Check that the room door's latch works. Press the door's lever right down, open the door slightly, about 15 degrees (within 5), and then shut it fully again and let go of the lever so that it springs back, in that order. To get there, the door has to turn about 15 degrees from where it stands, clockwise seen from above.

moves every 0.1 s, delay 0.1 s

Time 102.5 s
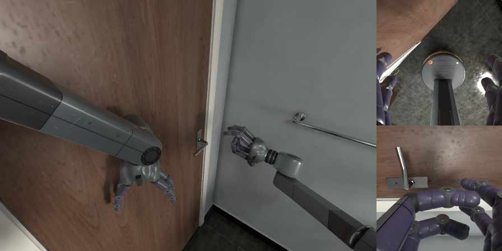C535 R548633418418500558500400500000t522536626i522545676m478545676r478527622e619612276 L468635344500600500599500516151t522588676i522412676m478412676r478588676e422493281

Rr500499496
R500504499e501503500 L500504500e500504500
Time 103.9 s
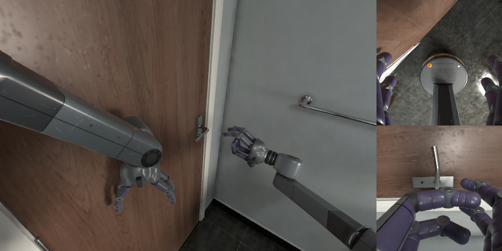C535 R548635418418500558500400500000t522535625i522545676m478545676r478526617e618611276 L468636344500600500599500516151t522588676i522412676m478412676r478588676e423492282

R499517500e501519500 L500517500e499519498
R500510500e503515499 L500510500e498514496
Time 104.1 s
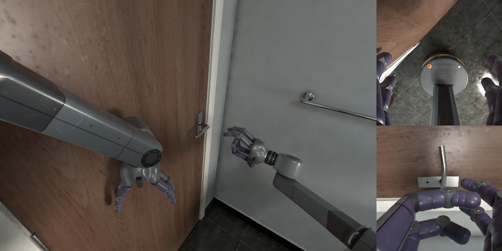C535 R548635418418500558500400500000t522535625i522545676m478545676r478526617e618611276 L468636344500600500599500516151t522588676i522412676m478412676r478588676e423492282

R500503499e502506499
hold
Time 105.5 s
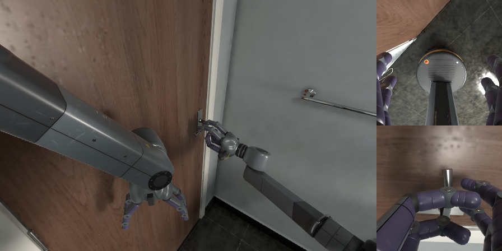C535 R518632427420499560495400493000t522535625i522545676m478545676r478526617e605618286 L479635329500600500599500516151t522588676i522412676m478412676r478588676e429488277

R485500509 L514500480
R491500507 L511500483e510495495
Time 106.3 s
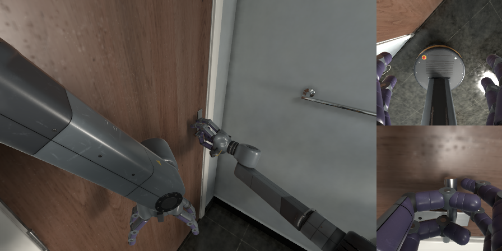C535 R512632431420499560495400493000t522532620i522545676m478545676r478526616e599618291 L485635319500600500599500516151t522588676i522412676m478412676r478588676e435484274

Rt500497498i500493503m500493503r500500502
Rt500502499i500484497m500484497r500500503
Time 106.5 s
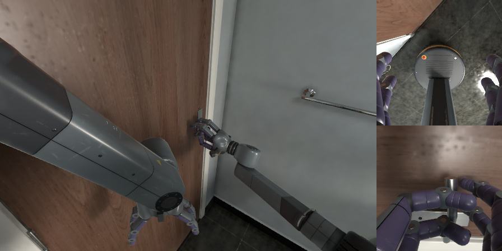C535 R512632431420499561496400493000t522529620i522540676m478539676r478526616e598619291 L485635319500600500599500516151t522588676i522412676m478412676r478588676e435484274

Rt500505502i500484497m500484497
Rt500505503i500484496m500484496r500500504
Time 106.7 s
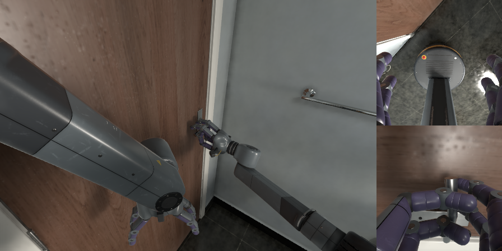C535 R512632431421499561496400493000t522530620i522532676m478531676r478526616e598619290 L485635319500600500599500516151t522588676i522412676m478412676r478588676e435484274

Rt500504503i500484495m500484495
Rt500503501i500485494m500485494
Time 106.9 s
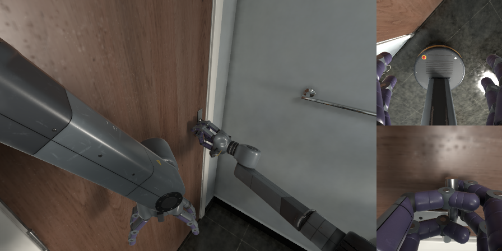C535 R512632431421499561495400493000t522533621i522522674m478522674r478526619e598619290 L485635319500600500599500516151t522588676i522412676m478412676r478588676e435484274

Rt500502499i500485494m500485494r500500499
Rt500502497i500485494m500485493r500500498
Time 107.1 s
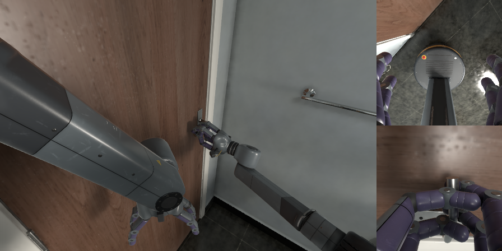C535 R512632431420499560495400493000t522534621i522517671m478512669r478526620e598619290 L485635319500600500599500516151t522588676i522412676m478412676r478588676e435484274

Rt500501495i500485493m500486492r500500497
Rt500501494i500486493m500486492
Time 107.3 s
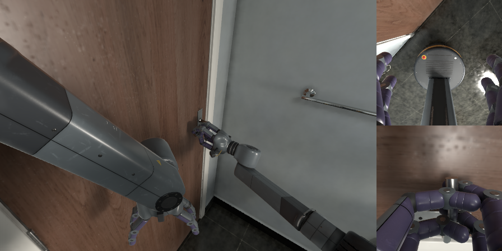C535 R512632431420499560495400492000t522533620i522513669m478507667r478526619e598619291 L485635319500600500599500516151t522588676i522412676m478412676r478588676e435484274

Rt500502496i500486493m500486492r500501497
Ri500486492m500486491r500502496
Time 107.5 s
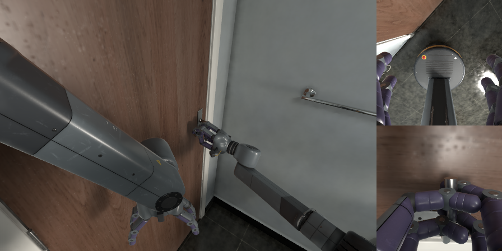C535 R512632431420499560495400492000t522533617i522511667m478505666r478525618e598619291 L485635319500600500599500516151t522588676i522412676m478412676r478588676e435484274

R498499501500500499500t500501497m500486492r500502496
R499503501504501496500r500503496
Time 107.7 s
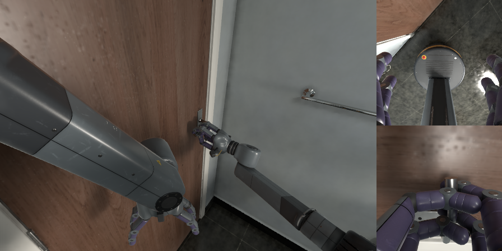C535 R512632431420499560495400492000t522533617i522511667m478505665r478525616e598618291 L485635319500600500599500516151t522588676i522412676m478412676r478588676e435484274

R500507502509501493500
R501510503513500490500t500502507r500503502
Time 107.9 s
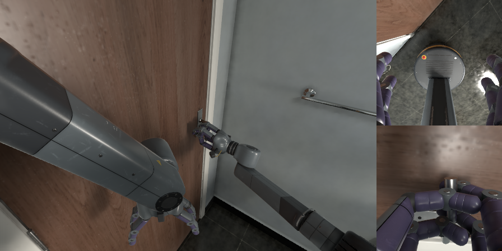C535 R512633432420499560490402485000t522533616i522509665m478504665r478525615e597619291 L486635319500600500599500516151t522588676i522412676m478412676r478588676e435484274

R502511503515500488500t500503511i500488494r500504502
R502511504515500488500t500503513r500505500
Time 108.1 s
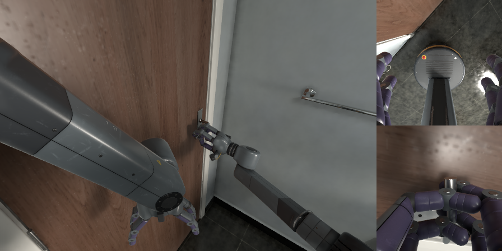C535 R512635432420499560484404477000t522533618i522509666m478504665r478525616e596620291 L485635319500600500599500516151t522588676i522412676m478412676r478588676e435484274

R503511505515500488500t500502514r500505500
R503511506516500488500t500499515r500505499
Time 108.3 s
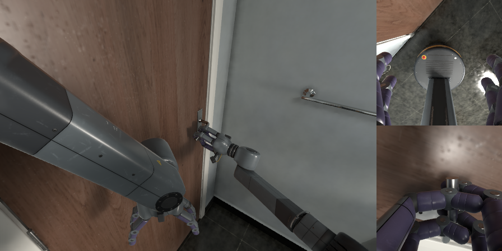C535 R513637433420499560476409466000t522536618i522512667m478505665r478526617e593621291 L485635319500600500599500516151t522588676i522412676m478412676r478588676e435484274

R503511507516500488500t500496515i500483492r500505498
R504510507516500488500
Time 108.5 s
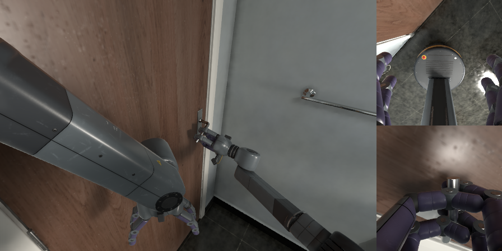C535 R514640435420498560466418453000t522535618i522513667m478506666r478527618e590622293 L485635319500600500599500516151t522588676i522412676m478412676r478588676e435484274

R504509508516500488500
R504509509515501488500t500496501r500497497
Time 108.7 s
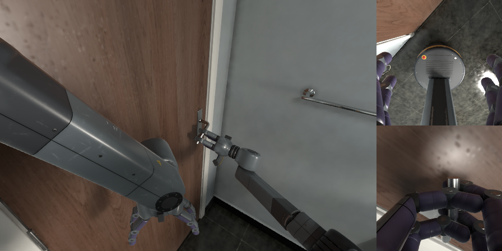C535 R515642436419498559462425446000t522535618i522514668m478506667r478528619e588622293 L485635319500600500599500516151t522588676i522412676m478412676r478588676e435484274

R504507508514501490500t500493503r500496498
R508505501509502494500t500492504r500496498
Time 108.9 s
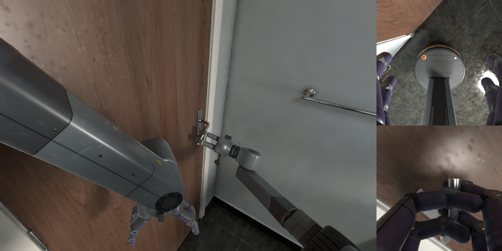C535 R516643437419498559456435438000t522533618i522514668m478505666r478526616e586621295 L485635319500600500599500516151t522588676i522412676m478412676r478588676e435484274

R516506493504504497500t500492503m500487493
R528507482501506498500t500501498m500489494r500502502
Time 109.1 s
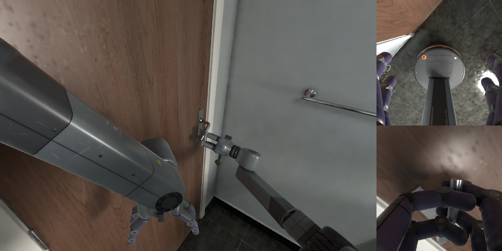C535 R518642437420498560453440435000t522528621i522511667m478503664r478523615e586621295 L486635319500600500599500516151t522588676i522412676m478412676r478588676e436484274

R538507471500507499500t500506498r500505500 L502500501
R545507464500508499500
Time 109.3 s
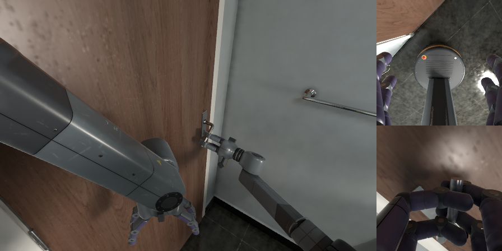C535 R523642432424498565449440438000t522528620i522511667m478503664r478523615e591624289 L486635319500600500599500516151t522588676i522412676m478412676r478588676e436484274

R545507461501508499500
R540507463501508499500
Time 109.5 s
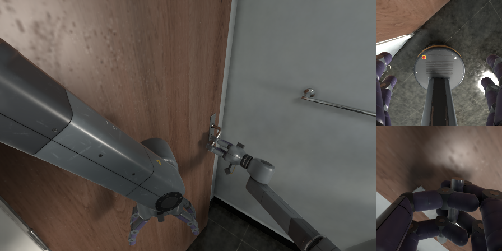C535 R532643424428498570445440442000t522532620i522512667m478504665r478524615e598627278 L486635320500600500599500516151t522588676i522412676m478412676r478588676e435484275

R533506467501507499500
R526506474501505499500
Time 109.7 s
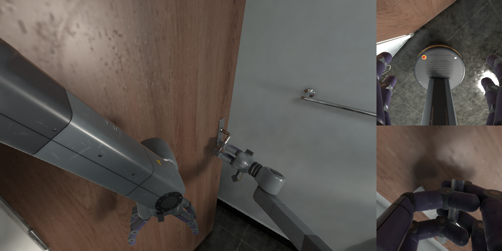C535 R540643416433498575441440446000t522532620i522512667m478504665r478525615e603629266 L485635320500600500599500516151t522588676i522412676m478412676r478588676e435484275

R521506480501503499500
R515506487501502498500 L501500501
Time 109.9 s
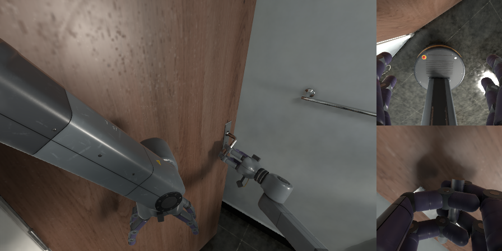C535 R545643410436498577439440448000t522532620i522512667m478504665r478525615e605630257 L485635320500600500599500516151t522588676i522412676m478412676r478588676e435484275

R511506492500501498500
hold
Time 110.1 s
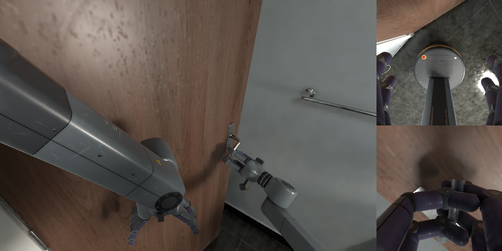C535 R547643407438498579438440450000t522532620i522512667m478504665r478525615e606630251 L486634320500600500599500516151t522588676i522412676m478412676r478588676e435484275

L501501502
hold
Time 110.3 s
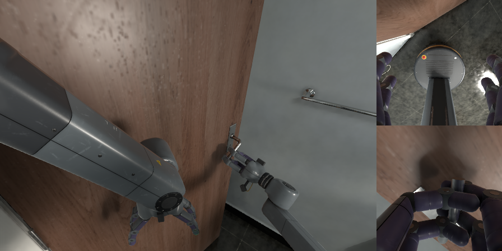C535 R547643407438498579438440450000t522532620i522512667m478504665r478525615e607630251 L486635319500600500599500516151t522588676i522412676m478412676r478588676e435484275

hold
R498506510500498498500
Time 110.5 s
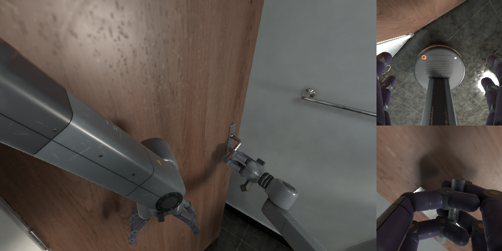C535 R547643407438498579438440450000t522532620i522512667m478504665r478525615e607630251 L486635320500600500599500516151t522588676i522412676m478412676r478588676e436484275

R491506519500496498500
R481506530500493499500t500503503r500502504
